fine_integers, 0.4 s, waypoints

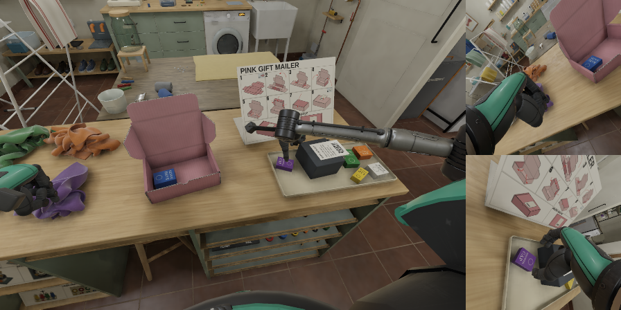R 475 -365 87, -9 -21 -97, 80 -60 5, 60, tips 15 10 125, 24 84 125, 6 84 125, -9 40 66, -21 39 60. L 421 271 195, 14 -3 -99, -98 15 -14, 0, tips 21 -44 80, 17 -47 124, 6 -44 75, -10 -40 66, -23 -39 60. Base. Head -19 46. Camera 88 -26 573, 64 -23 -73, -32 -95 1
47452,-36529,8693,26735,13250,-2666,5968,1492,951,12454,2399,8413,12548,636,8427,12534,-948,4026,6553,-2089,3940,5966,42063,27060,19454,-19819,23186,-1649,0,2111,-4422,8038,1738,-4664,12414,590,-4363,7457,-983,-4032,6614,-2250,-3859,5970,0,0,0,-3284,7980

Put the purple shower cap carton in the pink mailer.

47420,-36646,1947,26694,13277,-2668,5996,1489,913,12457,2399,8397,12547,635,8414,12532,-956,3977,6480,-2145,3924,5901,41994,27049,19489,-19814,23184,-1657,0,2106,-4370,8049,1707,-4801,12507,591,-4363,7450,-976,-4030,6657,-2255,-3864,6036,-13,-6,0,-3271,7980
